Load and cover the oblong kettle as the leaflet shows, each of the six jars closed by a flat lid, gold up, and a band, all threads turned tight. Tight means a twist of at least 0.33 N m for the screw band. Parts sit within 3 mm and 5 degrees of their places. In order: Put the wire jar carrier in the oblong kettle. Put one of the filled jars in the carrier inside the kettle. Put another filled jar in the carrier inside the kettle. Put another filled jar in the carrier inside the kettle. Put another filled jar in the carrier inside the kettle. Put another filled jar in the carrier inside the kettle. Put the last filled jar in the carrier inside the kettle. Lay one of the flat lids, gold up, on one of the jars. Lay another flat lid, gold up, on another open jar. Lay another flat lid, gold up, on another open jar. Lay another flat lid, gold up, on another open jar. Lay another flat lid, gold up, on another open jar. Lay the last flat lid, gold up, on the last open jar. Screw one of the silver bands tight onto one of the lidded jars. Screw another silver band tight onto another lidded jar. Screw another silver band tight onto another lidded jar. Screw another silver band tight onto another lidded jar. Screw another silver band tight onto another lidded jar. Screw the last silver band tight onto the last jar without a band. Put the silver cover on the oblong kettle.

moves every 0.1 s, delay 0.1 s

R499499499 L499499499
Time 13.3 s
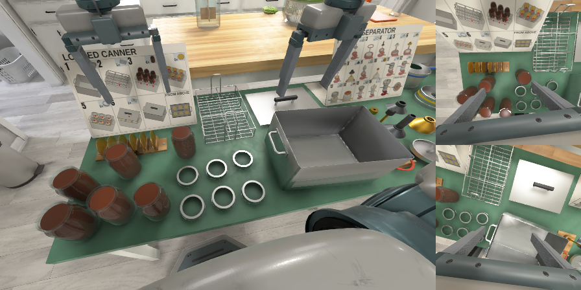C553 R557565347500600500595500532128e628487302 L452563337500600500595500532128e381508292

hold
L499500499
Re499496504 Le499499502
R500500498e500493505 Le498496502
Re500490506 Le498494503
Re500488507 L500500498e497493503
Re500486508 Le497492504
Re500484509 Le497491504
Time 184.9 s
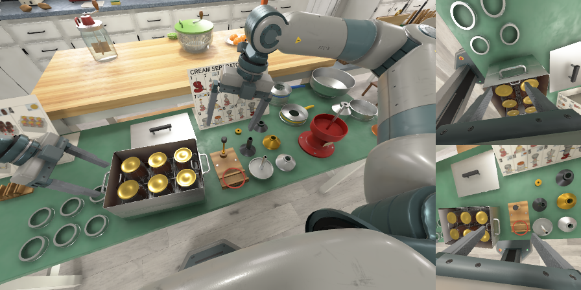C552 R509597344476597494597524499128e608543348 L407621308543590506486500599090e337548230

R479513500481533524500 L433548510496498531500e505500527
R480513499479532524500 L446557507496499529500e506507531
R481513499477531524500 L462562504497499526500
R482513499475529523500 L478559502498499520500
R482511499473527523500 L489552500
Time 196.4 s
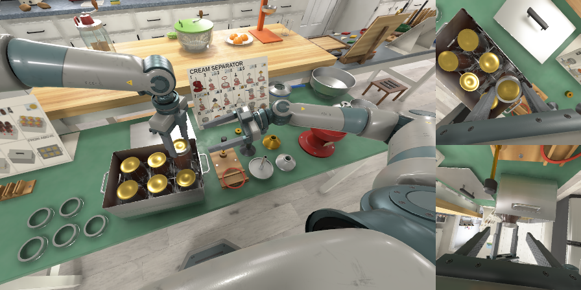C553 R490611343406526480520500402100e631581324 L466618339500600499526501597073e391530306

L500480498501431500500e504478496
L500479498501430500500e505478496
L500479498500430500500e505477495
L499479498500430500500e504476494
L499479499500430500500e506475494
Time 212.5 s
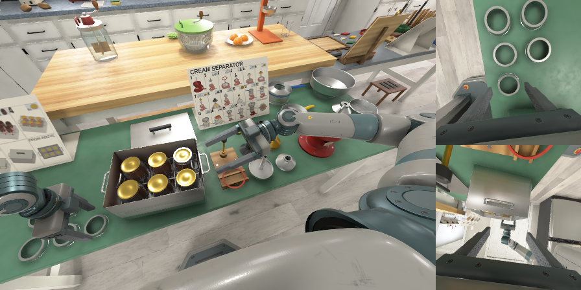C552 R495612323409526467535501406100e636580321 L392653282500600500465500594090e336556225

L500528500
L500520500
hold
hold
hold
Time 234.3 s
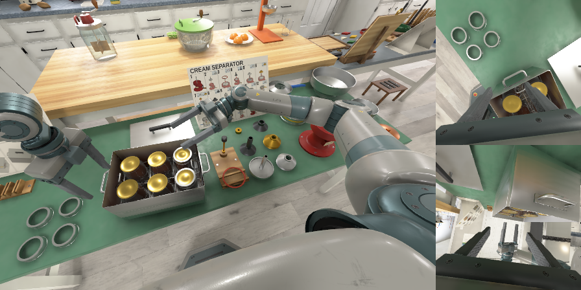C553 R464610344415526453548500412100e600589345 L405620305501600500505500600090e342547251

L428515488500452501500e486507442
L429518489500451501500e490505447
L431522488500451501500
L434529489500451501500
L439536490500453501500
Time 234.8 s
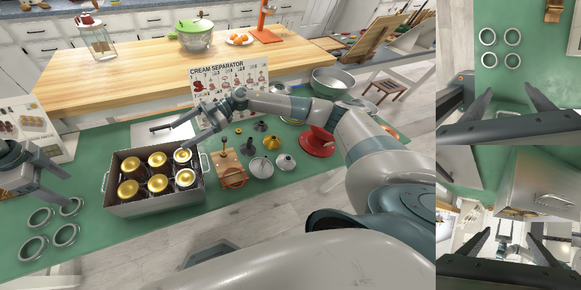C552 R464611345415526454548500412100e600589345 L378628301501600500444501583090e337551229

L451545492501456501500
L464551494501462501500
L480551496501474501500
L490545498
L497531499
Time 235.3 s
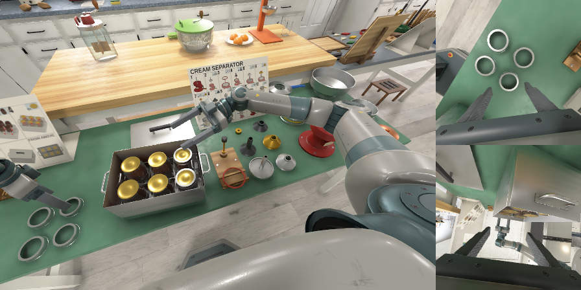C552 R464611345415526454548500412100e600589345 L362646299500600500410501544090e336556220

L500517499
hold
hold
L502499499500500500500
hold
hold
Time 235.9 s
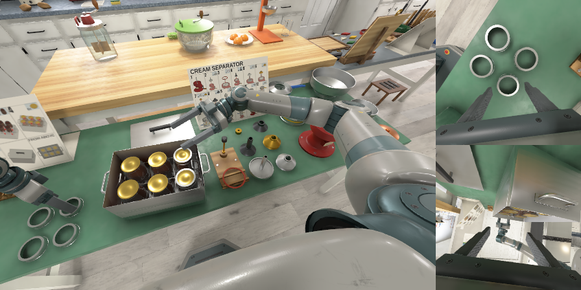C553 R464611345415526454548500412100e600589345 L361652298500600500409500542090e336559221

L501499500
R502499500
hold
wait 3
L501510499
L501520499e501505508
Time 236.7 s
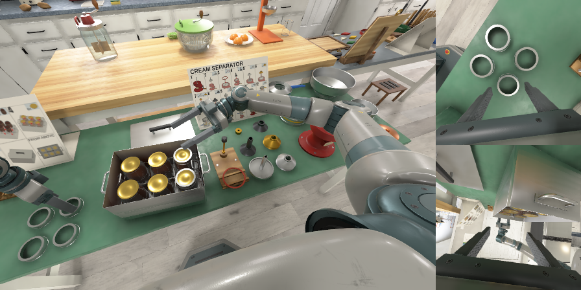C553 R464611345415526454548500412100e600589344 L361652298500600500409500542090e336559221

L501528499e501506509
L500528499
R501500499 L500520499
hold
hold
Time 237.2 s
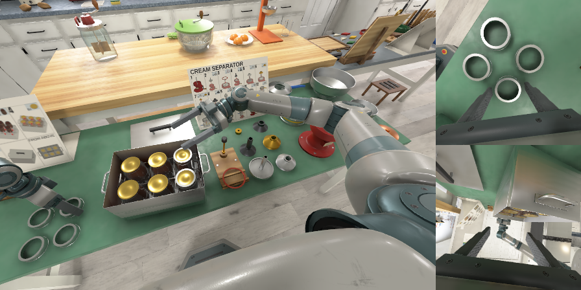C553 R464611345415526454548500412100e601589344 L361662298500600500409500542090e337561223

hold
hold
L501499499500500500460
L501499499500500500460
L501499499500500500460
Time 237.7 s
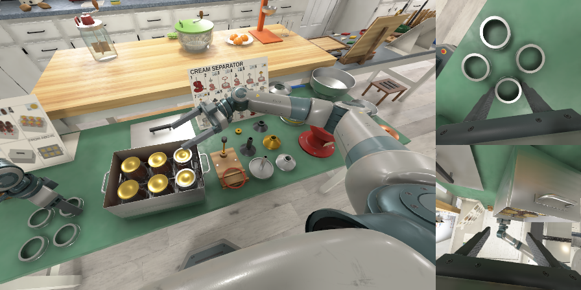C553 R464611345415526454548500412100e600589344 L361663298500600500409500542073e337562224

L501499499500500500490
L501498499500500500490
L501498500500500500490
hold
L501499500
hold
L501499499
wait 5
L502498500
hold
hold
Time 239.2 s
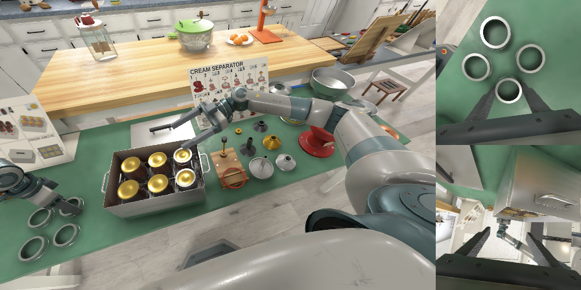C553 R464611345415526454548500412100e601589344 L361662298500600500409500542073e337562224

hold
hold
L503475500500493500500
L505450501500485500500
L513430505500475500500
L523424508500466500500
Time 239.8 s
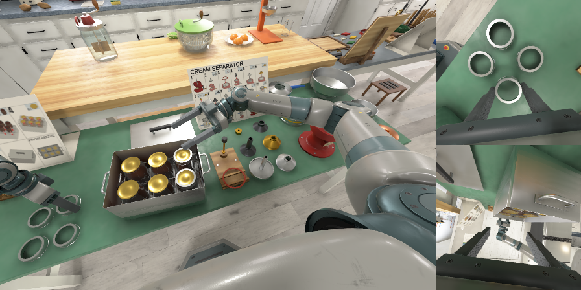C553 R464611345415526454548500412100e601589344 L362655299500600500406500534073e337560222

L536429513500461500500
L546436518499458500500e502482532
L556445522499457500500e505483546
R501499500 L562453525499456500500e508484556
L568460526499456500500e512485562
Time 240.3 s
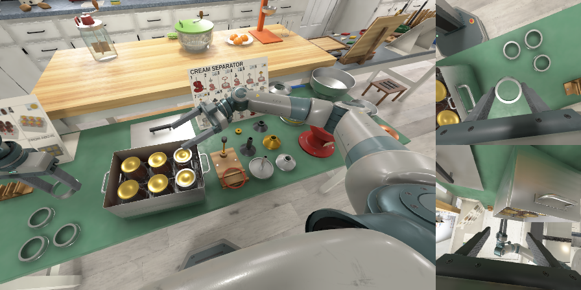C552 R464611345415526454548500412100e600589344 L377629305500600500402500483073e337553228

L571466527500456500500e518486569
L573472529500456500500e522487572
L575477530500456500500e526489573
L576482530500456500500e532489575
L577485530500456499500
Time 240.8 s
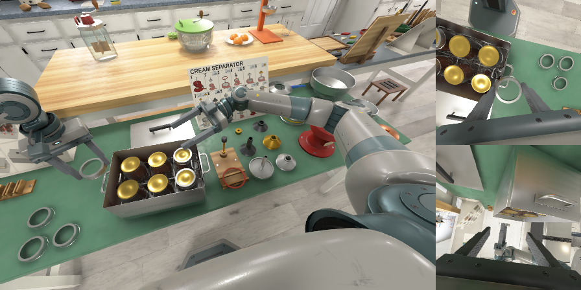C553 R464611345415526454548500412100e600589344 L403617316500600500427500431073e343547253

L577489530500456499500
L578492530500456499500
L577496531501456500500
L574501529501458500500
L556513522501468500500e543505547
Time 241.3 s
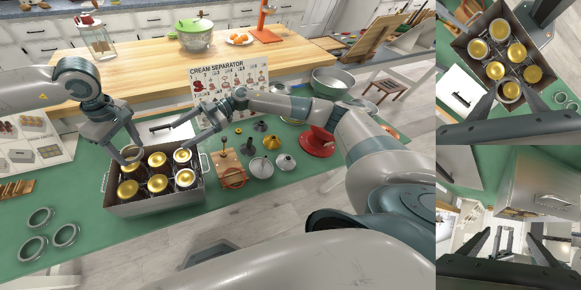C553 R464611345415526454548500412100e600589344 L432614329500600499477499403073e359544281

L535524513501480499500
L516523505
hold
L501506499
hold
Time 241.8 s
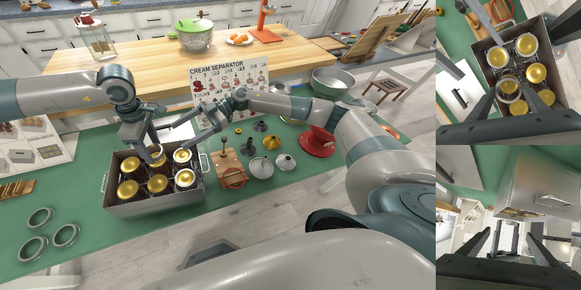C553 R464611344415526454548500412100e600589344 L444621333500600500500500400073e369547293

hold
hold
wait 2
L499499499
L498499499
hold
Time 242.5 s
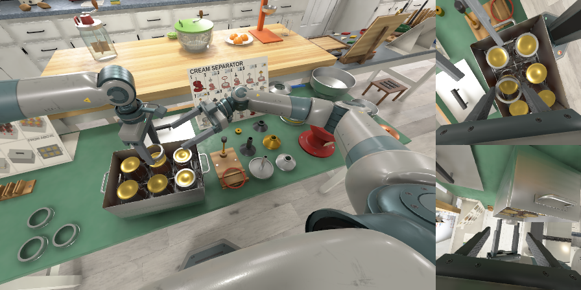C553 R464611345415526454548500412100e600589344 L444621333500600500500500400073e369548293

hold
hold
hold
L500509498
L500518498
L500523498
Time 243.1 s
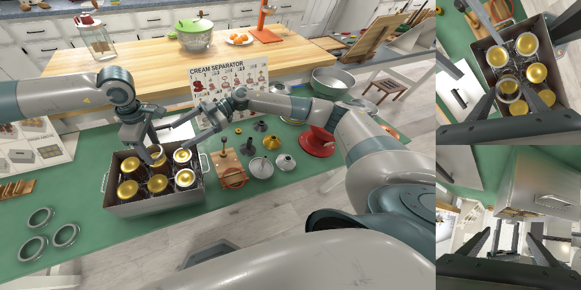C553 R464611345415526454548500412100e600589344 L444622333500600500500500400073e369548293

L500521499
L501518499
L501515499
L500513499
L500512499
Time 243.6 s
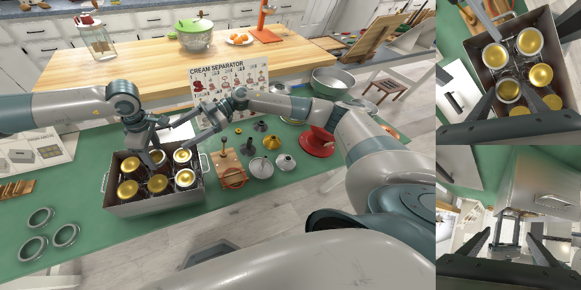C553 R464611345415526454548500412100e600589344 L444630333500600500500500400073e369553293

L500509499
hold
hold
hold
L500504498500514500500
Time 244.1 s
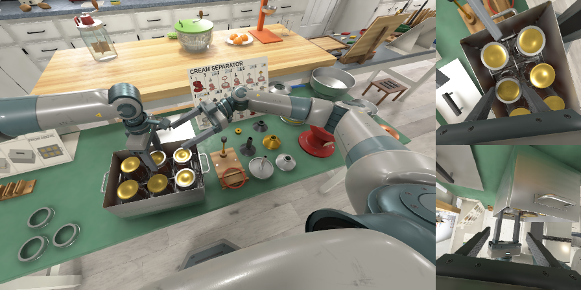C553 R464611345415526454548500412100e600589344 L444632333500600500500500400073e369555293

L500504498500528500500
L499504498500541500500e501497501
L499504498500546500500
L499504498500548500500
L499504498500549500500
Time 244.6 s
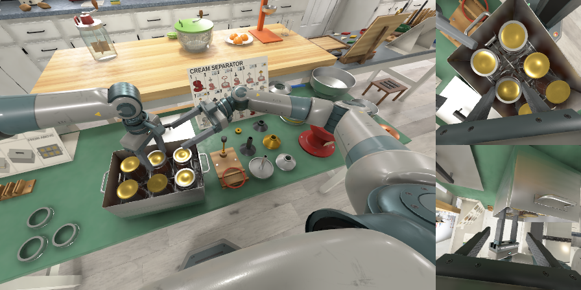C553 R464610345415526454548500412100e600589344 L444631333500600500461500408073e369553294

L499504498500549500500
L499504498500549500500
L499504498500549500500
L499504498500549500500e500498500
L499504499500549500500
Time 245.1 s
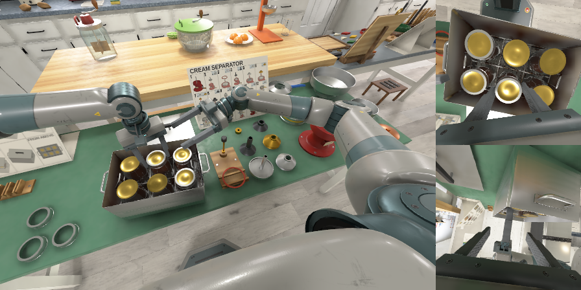C553 R464610345415526454548500412100e600589344 L444631333500600500414500449073e369553294

L499504499500549500500
L499504499500549500500
L499504499500549500500
L499504499500549500500
L500504499500547500500
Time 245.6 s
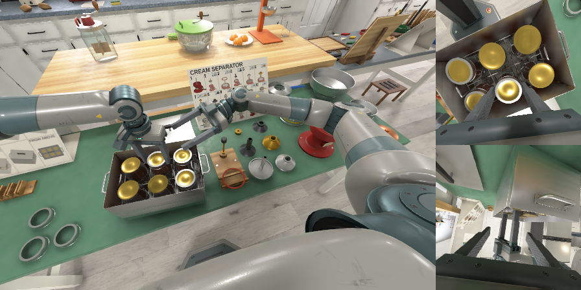C553 R464612345415526454548500412100e600590344 L443633333500600500401500511073e369553294

L500504499500535500500
L500501499
Re498501502 L500491499e500492500
L500479499500500500500e500485500
L500468499500481500500e498479498
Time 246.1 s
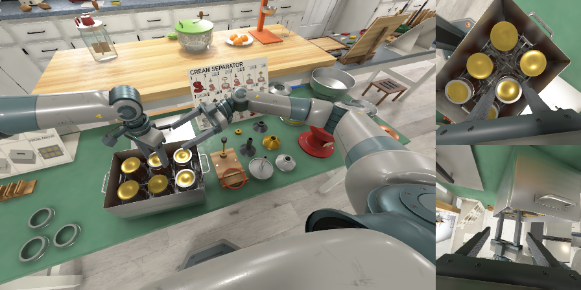C553 R464612345415526454548500412100e600589344 L443633333500600500411500545073e370552293

L501458499501460500500e499474498
L501457498501443500500
L501455498501435500500
L501456499500432500500
L501458500500431500500
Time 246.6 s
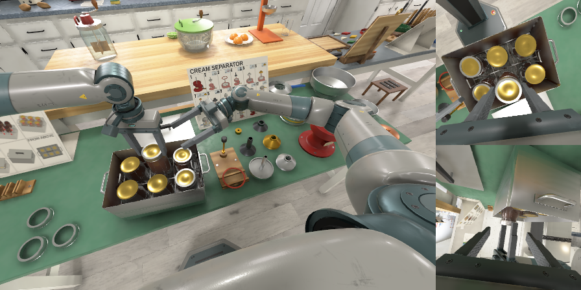C553 R464611344415526454548500412100e600589344 L444618333500600500401500489073e369543292

L501460500500431500500e504473499
R498500497 L501463500501430500500e502473497
R487503491 L501472499501430500500e503477498
R473508484 L501483499500430500500e503483499
R461511477 L500492499500431500500e503489500
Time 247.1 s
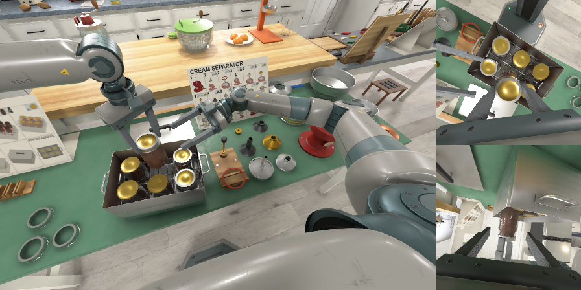C553 R462612344415526454548500412100e600589344 L444605333500600500449500414073e370533291

R456513475 L500496500500434500500e503490500
R455512475 L500497499500451500500e502493500
R458512476 L500496499
R463510478
R469509482
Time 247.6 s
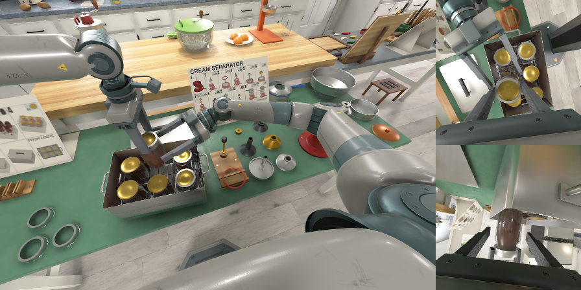C553 R447616335415525453548500412100e588593347 L444605333500600500515500401073e371529291

R479505487
hold
hold
R499499498500500500460
R500499498500500500460 L501497498500499500500
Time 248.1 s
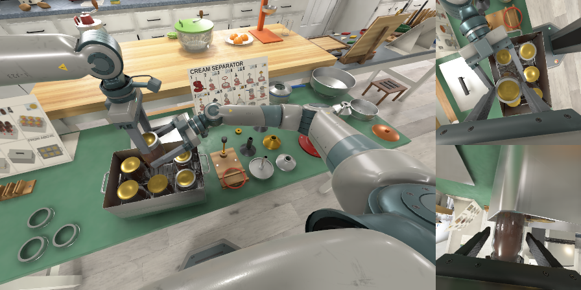C553 R440618331415526454548500412094e581595349 L444605333500600500516500401073e371529291

R500500499500500500460
R500500499500500500490
R500499499500500500490
R500499499500500500490
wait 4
R501499499500498500500 L500496498500522500500
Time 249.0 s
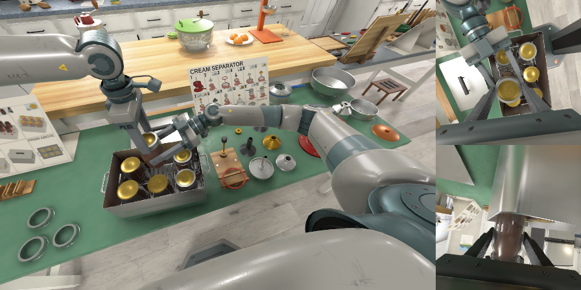C553 R440619331415525453548500413077e581595348 L444605333500600500517500401073e371529291

R501498499500496500500 L500496498500544500500
R501498498500494500500 L500496498500564500500
R501498498500494500500 L500497498500571500500e498511501
R501499498500494500500 L500497498500574500500
R501499498500494500500 L500497498500575500500e499508501
